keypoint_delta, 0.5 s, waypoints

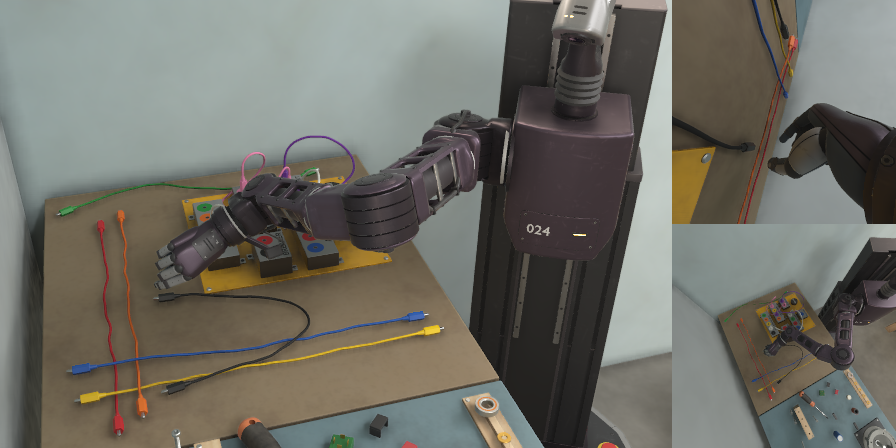R -270 779 1048, -72 62 31, -41 -2 -91, 14, tips 12 21 105, 13 59 105, 5 36 62, -8 34 56, -18 33 50. Base. Camera 829, -1 55 84, 100 1 0

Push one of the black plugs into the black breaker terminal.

R500516506498498497499498497t500500500i499500500m500500500r500500500l500500500 B500500500
